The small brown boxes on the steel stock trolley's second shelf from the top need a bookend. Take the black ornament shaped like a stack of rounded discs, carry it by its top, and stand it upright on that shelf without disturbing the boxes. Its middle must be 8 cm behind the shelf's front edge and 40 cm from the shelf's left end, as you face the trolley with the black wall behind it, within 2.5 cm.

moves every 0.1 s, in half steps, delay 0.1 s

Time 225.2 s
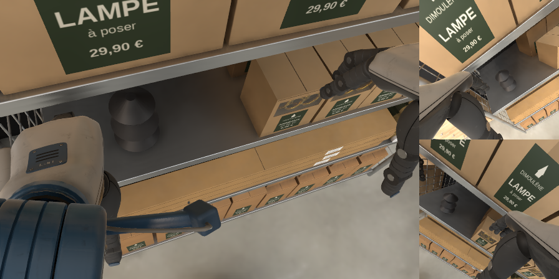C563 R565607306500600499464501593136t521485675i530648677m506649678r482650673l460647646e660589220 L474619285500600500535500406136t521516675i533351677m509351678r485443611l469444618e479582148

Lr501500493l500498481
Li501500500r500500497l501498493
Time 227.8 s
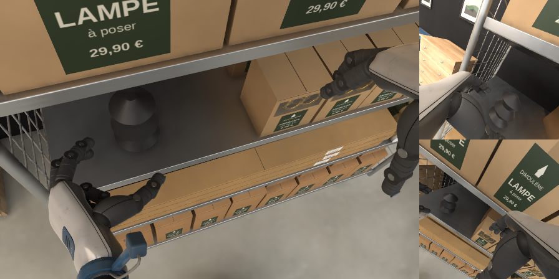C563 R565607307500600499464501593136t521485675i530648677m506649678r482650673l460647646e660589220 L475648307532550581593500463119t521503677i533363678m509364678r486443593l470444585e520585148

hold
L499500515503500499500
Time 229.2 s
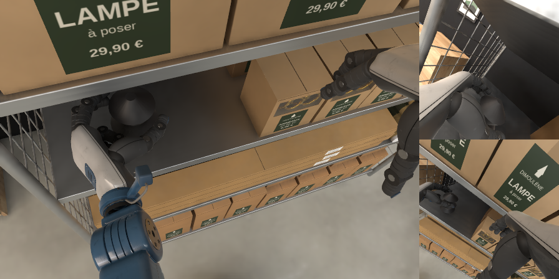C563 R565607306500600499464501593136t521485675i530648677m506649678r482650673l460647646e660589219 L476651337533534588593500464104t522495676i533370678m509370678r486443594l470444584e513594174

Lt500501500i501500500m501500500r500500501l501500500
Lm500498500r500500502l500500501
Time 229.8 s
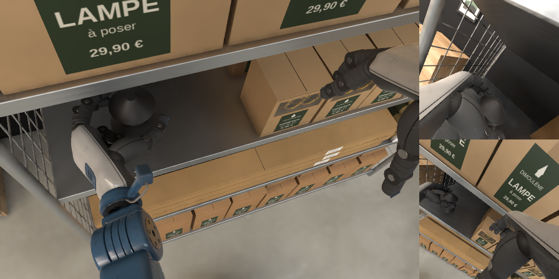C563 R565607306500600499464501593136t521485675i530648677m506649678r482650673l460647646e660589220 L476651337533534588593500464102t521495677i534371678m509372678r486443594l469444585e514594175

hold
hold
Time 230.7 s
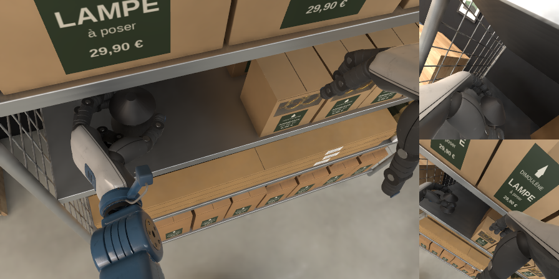C563 R565607306500600499464501593136t521485675i530648677m506649678r482650673l460647646e660589220 L476651337533534588593500464088t522488677i534378678m509380678r486443594l469444585e514594174

Lt500496500m500505500
Lt500496500m500505500
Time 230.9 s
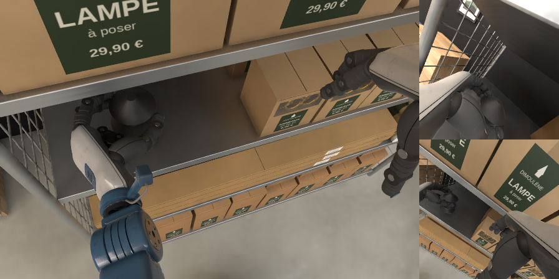C563 R565607306500600499464501593136t521485675i530648677m506649678r482650673l460647646e660589220 L476651337533534588593500464084t522486677i534377678m509383678r486443594l469444585e514594174

Lt500496500m500505500
Lt500496500m500505500
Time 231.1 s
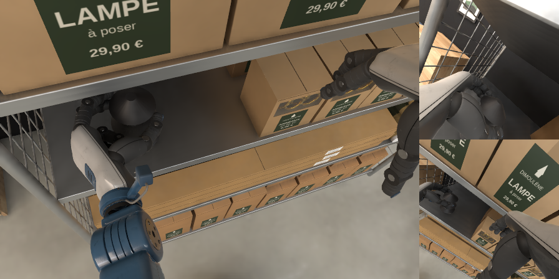C563 R565607306500600499464501593136t521485675i530648677m506649678r482650673l460647646e660589220 L476651337533534588593500464080t522483677i534377678m509386678r486443594l469444585e514594174

Lt499500500i500502500m500501500
Lt500496500i500504501m500502500r500500498l501500499
Lt501492499i500505500m500503499r500500496l501500496
Lt501490499i499505500m500504499r500500496
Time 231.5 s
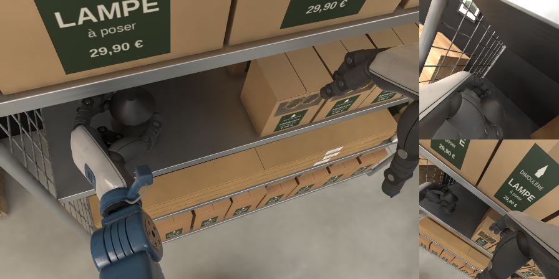C563 R565607306500600499464501593136t521485675i530648677m506649678r482650673l460647646e660589220 L476651337533534588593500464079t521483677i534378678m509387678r486443594l470444585e514594174

L501490496m500504499r500500496l501499496
L501480496t501490500i499507500m500506499r500500496l501499496
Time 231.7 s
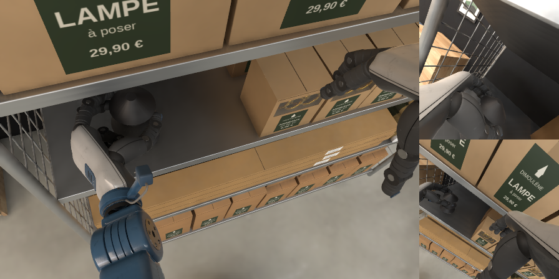C563 R565607306500600499464501593136t521485675i530648677m506649678r482650673l460647646e660589220 L476651337533534588593500464077t521481676i534379678m509388678r486443591l470444581e514594174

L501468498r500500496
L501462498r500499496l500499497
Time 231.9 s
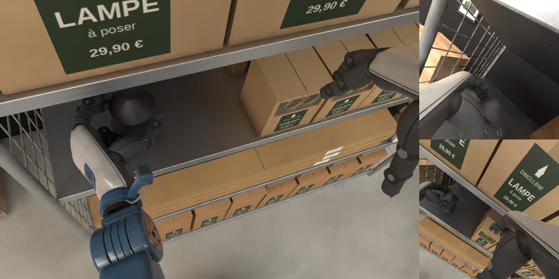C563 R565607306500600499464501593136t521485675i530648677m506649678r482650673l460647646e660589220 L476649337533534588593500464076t521481676i533379678m509388678r486443588l470443579e515594173

L499472497i500505500r500499496l500499497
L501488498
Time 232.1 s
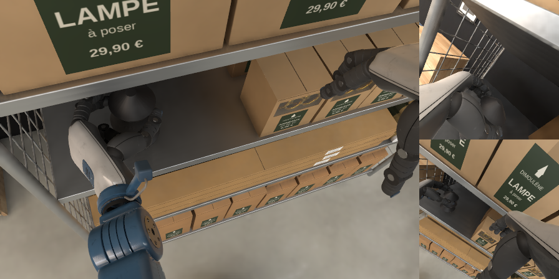C563 R565607306500600499464501593136t521485675i530648677m506649678r482650673l460647646e660589220 L476646337533534588593500464076t520482677i533380678m509389678r486443586l470443577e516593173

Lt502489499r499499497l500499497
hold
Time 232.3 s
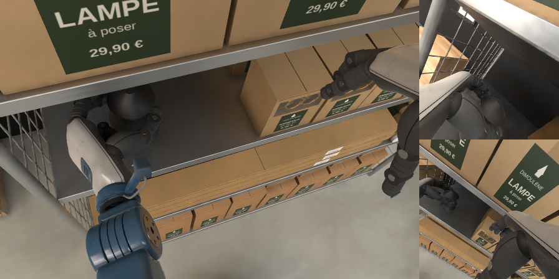C563 R565607306500600499464501593136t521485675i530648677m506649678r482650673l460647646e660589220 L476645337533534588593500464076t520482677i534380678m509389678r486443583l470442575e517593173

Lr500498498l500499498
hold
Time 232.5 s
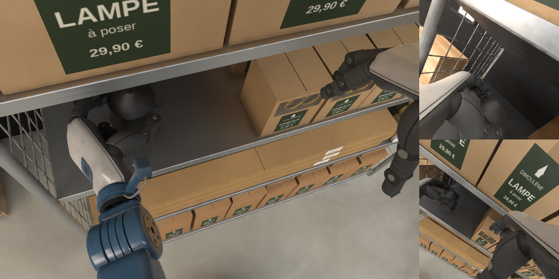C563 R565607306500600499464501593136t521485675i530648677m506649678r482650673l460647646e660589220 L476645337533534588593500464076t521481677i534380678m509389678r486442581l469441574e516593173

L509496499500502500500t503489499r500498498
L523496501500504500500
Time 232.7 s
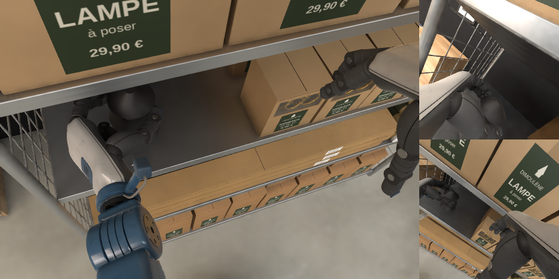C563 R565607306500600499464501593136t521485675i530648677m506649678r482650673l460647646e660589220 L476645337533534588593500464076t521481677i534380678m509389678r486441581l469441573e516593173

L544496508500506500500
L564498515500510500500
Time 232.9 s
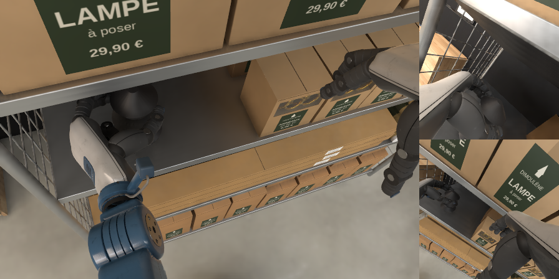C563 R565607306500600499464501593136t521485675i530648677m506649678r482650673l460647646e660589220 L478645338535534587593500463076t521481677i534380678m509389678r486440580l469441572e516593172

L581498523500514500500
L585498524500514500500
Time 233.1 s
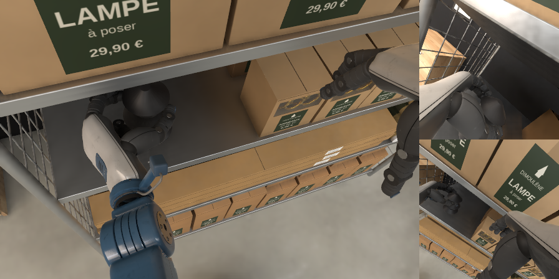C563 R565607306500600499464501593136t521485675i530648677m506649678r482650673l460647646e660589220 L484645339538534586592500460076t521481677i534380678m509389678r486440580l469441572e517593173

L586498527502514501500
L588500527502514501500
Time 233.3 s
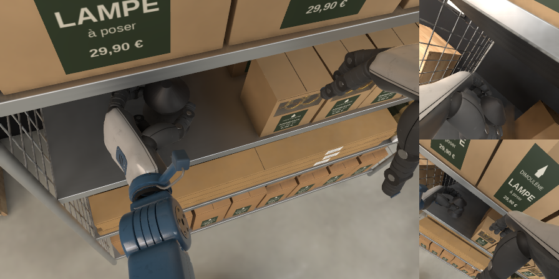C563 R565607306500600499464501593136t521485675i530648677m506649678r482650673l460647646e660589220 L494645342542535584589500455076t522481677i534380678m509389678r486440580l469441572e518594174

L582502525500514500500
L577506523501514498500
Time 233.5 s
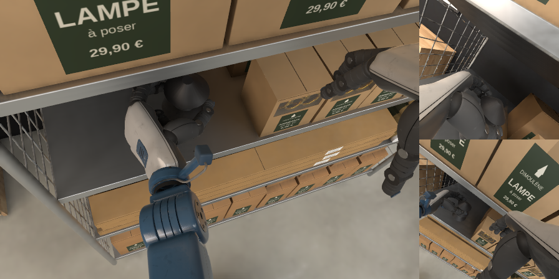C563 R565607306500600499464501593136t521485675i530648677m506649678r482650673l460647646e660589220 L504645345546534582587501451076t522481677i534380678m509389678r486440580l469441572e519594177

L567506520501514498500
L554508516500512500500
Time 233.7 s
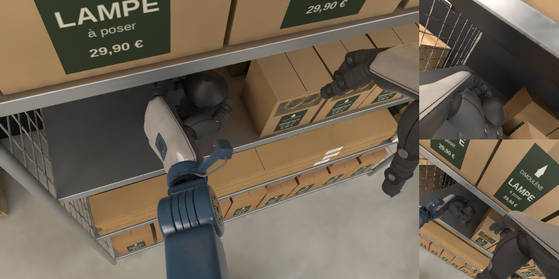C563 R565607307500600499464501593136t521485675i530648677m506649678r482650673l460647646e660589220 L512646348550534580585500447076t522481677i534380678m509389678r486440580l469441572e519594179

L537510510
L523510506
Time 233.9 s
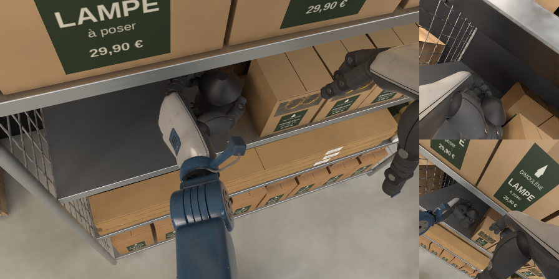C563 R565607306500600499464501593136t521485675i530648677m506649678r482650673l460647646e660589220 L519647350553534577582500443076t522481677i534380678m509389678r486440580l469441572e518595181

L514508503
L505510497
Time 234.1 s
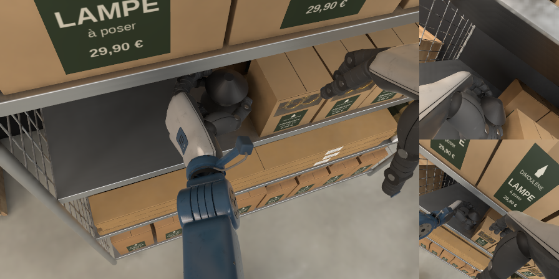C563 R565607307500600499464501593136t521485675i530648677m506649678r482650673l460647646e660589220 L522649351554534577582500443076t522481677i534380678m509389678r486440580l469441572e519595183

L499508496
hold
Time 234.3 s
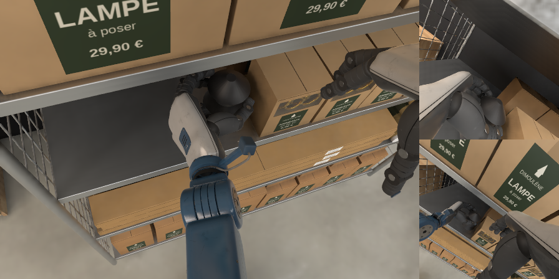C563 R565607306500600499464501593136t521485675i530648677m506649678r482650673l460647646e660589220 L523650352554534577582500443076t522481677i534380678m509389678r486440580l469441572e519595184

hold
Lt501490499m500504499r499499499
